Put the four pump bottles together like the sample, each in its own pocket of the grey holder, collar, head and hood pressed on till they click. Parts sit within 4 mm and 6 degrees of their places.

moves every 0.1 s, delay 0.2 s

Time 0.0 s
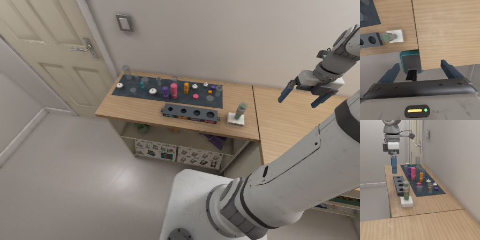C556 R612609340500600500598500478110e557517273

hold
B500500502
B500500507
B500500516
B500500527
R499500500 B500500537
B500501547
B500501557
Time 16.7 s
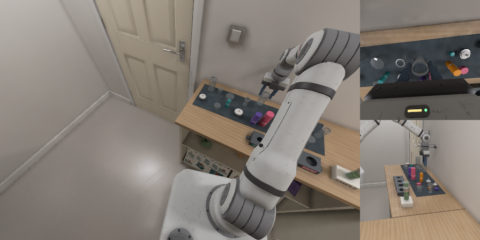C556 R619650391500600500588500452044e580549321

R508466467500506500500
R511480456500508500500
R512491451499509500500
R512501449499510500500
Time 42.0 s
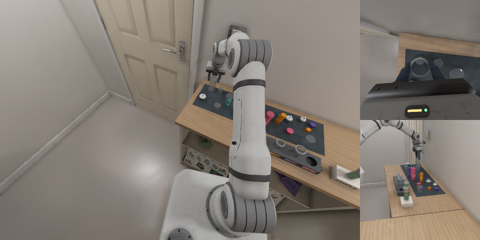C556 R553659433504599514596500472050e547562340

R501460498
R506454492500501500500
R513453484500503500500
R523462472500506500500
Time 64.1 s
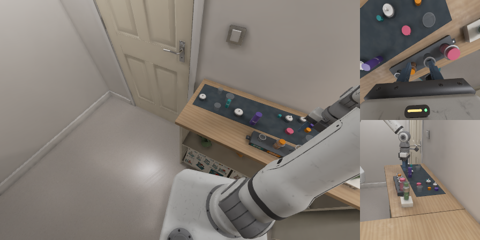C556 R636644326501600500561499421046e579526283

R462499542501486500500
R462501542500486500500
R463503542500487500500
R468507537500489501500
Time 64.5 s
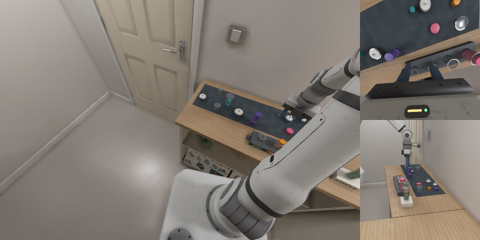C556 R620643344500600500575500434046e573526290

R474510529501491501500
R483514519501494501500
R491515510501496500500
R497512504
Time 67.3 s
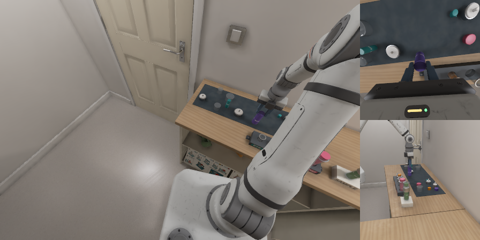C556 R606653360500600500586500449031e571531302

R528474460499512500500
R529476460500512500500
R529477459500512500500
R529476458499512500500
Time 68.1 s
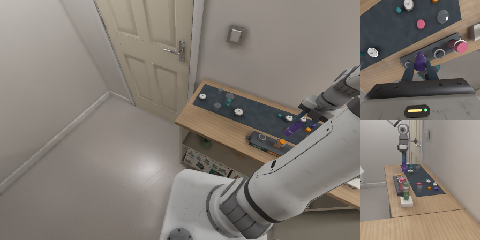C556 R628632328500600500565500424031e570521278

R516502478499507499500
R509509487499504500500
R504511495
R501508499
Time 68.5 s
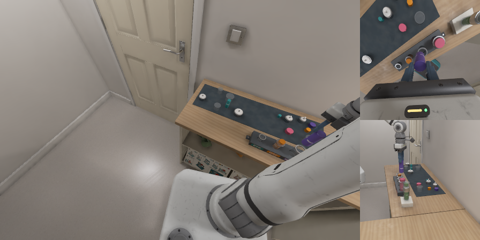C556 R637628315500600500553500415031e571520273

hold
R499501500
R500500500
hold
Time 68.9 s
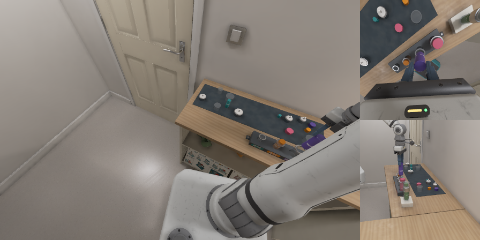C556 R638632314500600500552500415031e573521274

R500500500
R500506499
R499512498
R499514499
R500514499
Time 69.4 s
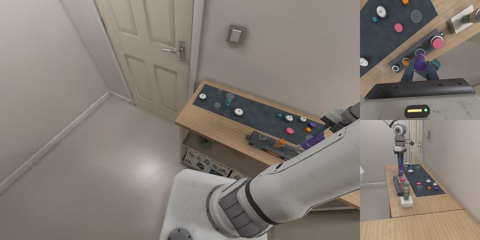C556 R638633314500600500552500415031e574521274

R500519500
R500526500
R500531500
R500533499
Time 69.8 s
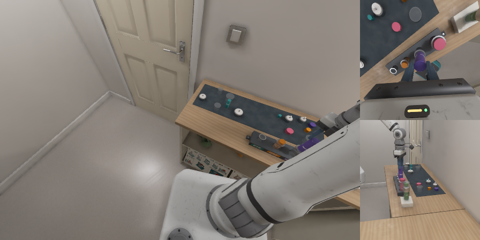C556 R638640313500600500552500415031e577523276

R500528499
R500521500
R499513500
R499508500
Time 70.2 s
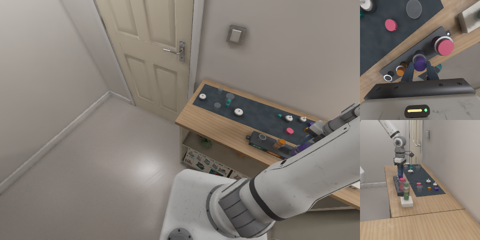C556 R638653313500600500552500415031e584527280

R500503500
hold
hold
R500500500500500500513
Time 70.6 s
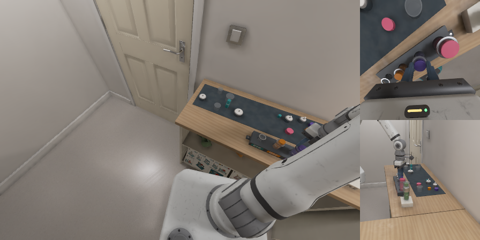C556 R638657313500600500552500415031e586528282

hold
hold
hold
R500500500
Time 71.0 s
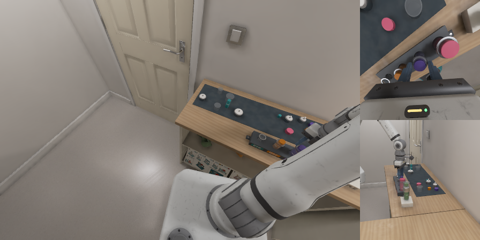C556 R638657313500600500552500415044e586528282

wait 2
R499491501
R497483504500499500490
R489480513500497500500
R480483524500495500500
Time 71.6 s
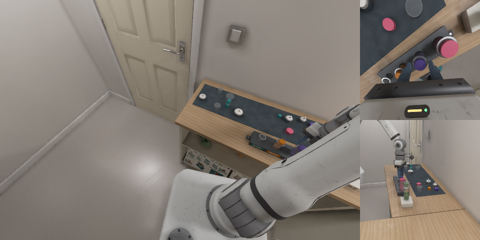C556 R638654314500600500552500415044e585528281

R471488535500492500500
R465493541500490500500
R463498544500489500500
R463500545501489500500
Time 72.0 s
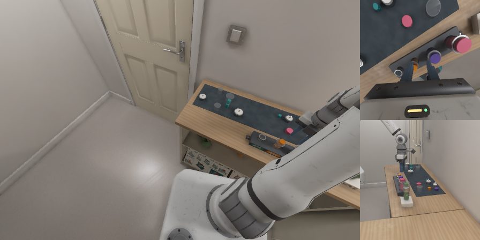C556 R629648325500600500560500420034e578525282

R463501545501489501500
R463501544500490501500
R464501545500490500500
R463501545501489500500
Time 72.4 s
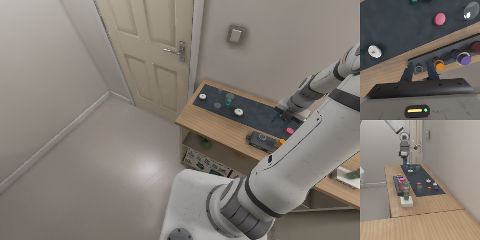C556 R613648343500600500572500430034e572525290

R463501544501489501500
R463501544500489501500
R463502545500490500500
R463501545501490500500
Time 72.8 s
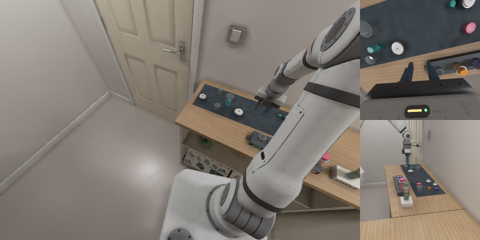C556 R598648362500600500582500442034e567528299

R463502544501489500500
R465505542500489501500
R469509538500491501500
R475512531501493500500
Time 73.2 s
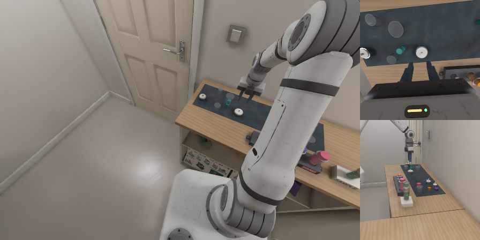C556 R582649381501600500590499456034e561533310

R483514520501495500500
R491514511
R497512504
R499508501
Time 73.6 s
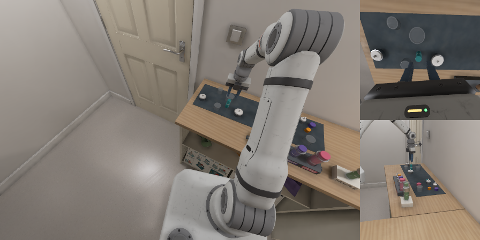C556 R573655392500600499593499464034e557539320

R500504499
R500501500
hold
hold
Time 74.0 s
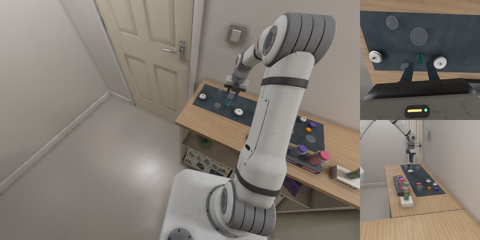C556 R572658393500600500593500464034e557541322

R500509499
R501517499500499500500
R501517500
R501510500500500500481
R500505499
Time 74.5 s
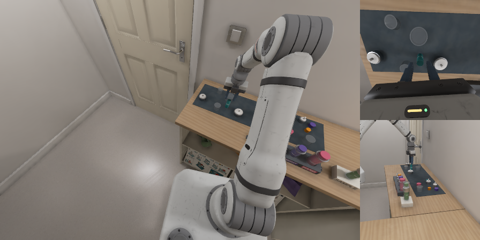C556 R572661393500600500594500465034e557543324

hold
R500501500
hold
hold
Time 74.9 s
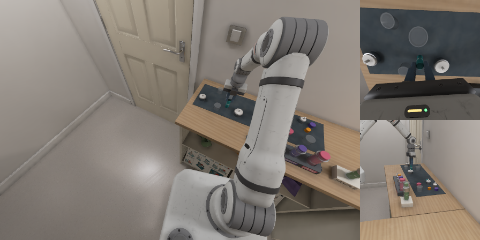C556 R572664393500600500594500465020e558544325

R500501500500500500494
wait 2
R500493499
R501484498
R504474492500501500500
R508469484500502500500
R514468473500504500500
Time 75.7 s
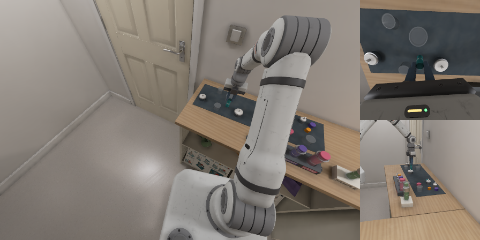C556 R573661392500600500594500465019e557543323

R519471464500505500500
R522477458500506500500
R523483456500507500500
R523486455499507500500
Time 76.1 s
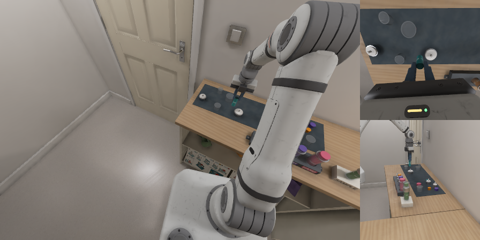C556 R578649382500600500592500460019e558533311

R524488454499507500500
R524488454499506500500
R524488454500506500500
R524489453500507500500
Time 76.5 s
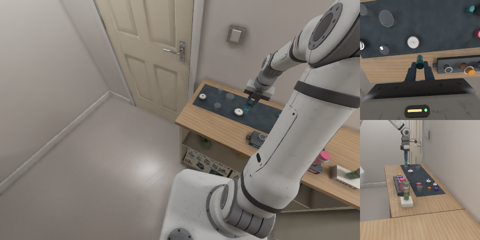C556 R588642363500600500587500451019e560525297

R524492454499507499500
R522497459499506499500
R518502467499505500500
R512509478
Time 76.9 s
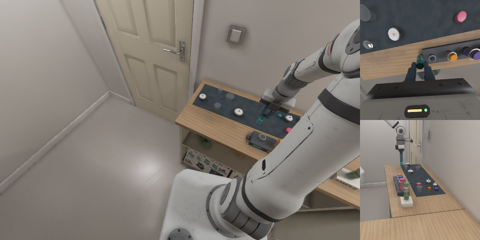C556 R598638344500600501582501443019e560520283

R507512488500502500500
R503511495
R501508498
hold
